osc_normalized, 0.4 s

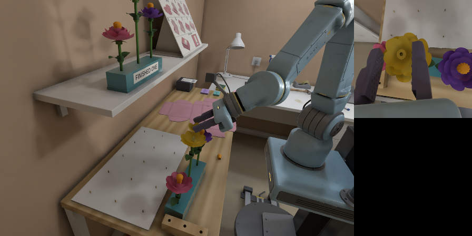R 466 297 269, 80 19 -57, 22 -98 -2, 35. Base. Camera 390 753 535, 25 -83 -50, -95 -32 6

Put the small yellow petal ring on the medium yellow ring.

[0.000, 0.001, -0.018, 0.000, 0.000, 0.000, 0.02, 0.000, 0.000, 0.000]
